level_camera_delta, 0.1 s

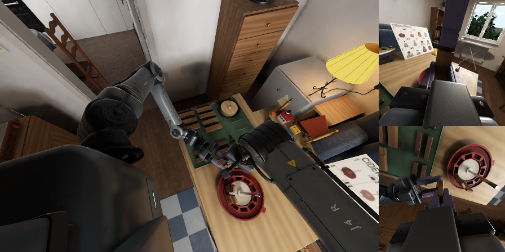R 178 539 95, 0 100 0, 77 0 -64, 12. L 171 608 100, 77 0 -64, -64 0 -77, 33. Base. Camera 825, 0 90 44, 100 0 0

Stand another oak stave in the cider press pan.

R500500500500500500488 L501500500500500500517 B500500500
